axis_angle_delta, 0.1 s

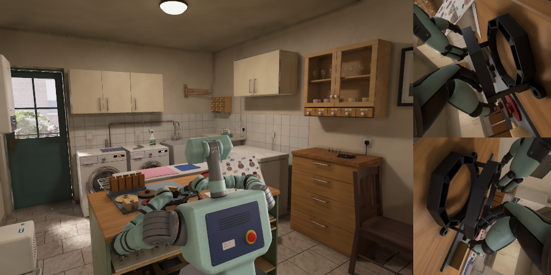R 619 -117 954, 67 -47 -57, 58 82 0, 34, tips 13 16 104, 18 62 105, 4 63 106. L 634 33 948, 84 23 -49, -32 94 -11, 35, tips 12 -16 104, 18 -63 105, 3 -63 105. Base. Camera -681 493 1474, 86 -50 -12, -50 -87 -1

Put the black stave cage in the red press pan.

right position: 0.4 -0.1 2.2; rotation: 0.01 0.01 1.00 4.3; thumb: 0.0 -0.1 0.0; index: 0.0 0.0 0.0; middle: 0.0 0.1 0.0
left position: -0.1 0.0 2.5; rotation: -0.45 0.54 -0.71 3.1; gripper: 3.5; thumb: 0.0 0.0 0.0; index: 0.0 0.0 0.0; middle: 0.0 -0.1 -0.1
